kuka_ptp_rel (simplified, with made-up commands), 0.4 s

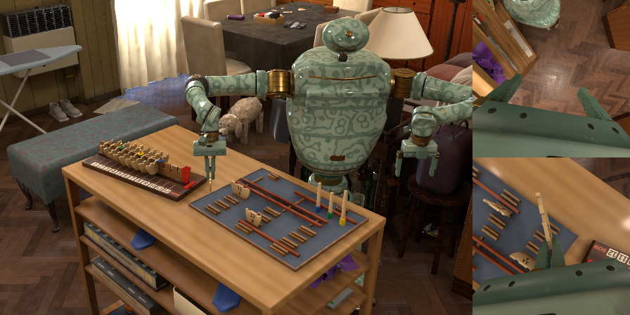R joints 130 89 -120 107 -120 88 -9, 452 -491 131, 30 2 -95, 4 -100 -1, 6. L joints 98 60 -93 132 120 -106 105, 371 234 95, 0 0 -100, 0 100 0, 110. Torso joints 304. Base. Camera 1999 -391 1016, -88 -1 -47, 0 100 -1

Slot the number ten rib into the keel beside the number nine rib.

R: PTP_REL {A1 2.68, A2 15.13, A3 7.95, A4 4.10, A5 -12.09, A6 16.24, A7 -5.21}
R: GRIP(0.2)
L: PTP_REL {A1 0.18, A2 0.01, A3 0.04, A4 0.05, A5 0.20, A6 -0.11, A7 0.09}
SET_torso({t1 -0.9})
